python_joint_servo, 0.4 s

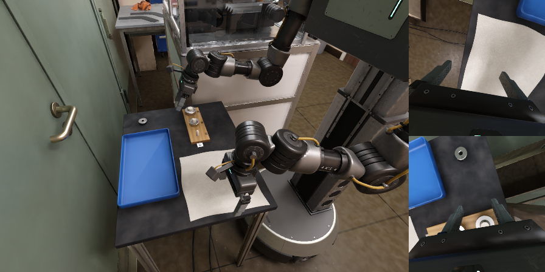R joints 9 2 8 99 -10 -83 9, 548 -317 78, 42 -5 -90, -12 -99 0, 64. L joints 9 -1 -17 101 -2 -102 19, 477 157 69, 15 0 -99, 0 -100 0, 110. Torso joints 802. Base. Camera 627 432 594, -19 -70 -69, -97 26 0
right.servo_j([0.155, 0.034, 0.141, 1.733, -0.178, -1.448, 0.159])
right.gripper.move(0.064)
left.servo_j([0.156, -0.010, -0.288, 1.766, -0.041, -1.775, 0.330])
left.gripper.move(0.110)
torso.move(0.802)
base.move(0.000, 0.000, 0.000)

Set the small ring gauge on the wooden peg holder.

right.servo_j([0.410, 0.084, 0.054, 1.348, -0.141, -1.274, 0.162])
left.servo_j([0.157, -0.011, -0.287, 1.765, -0.041, -1.775, 0.329])
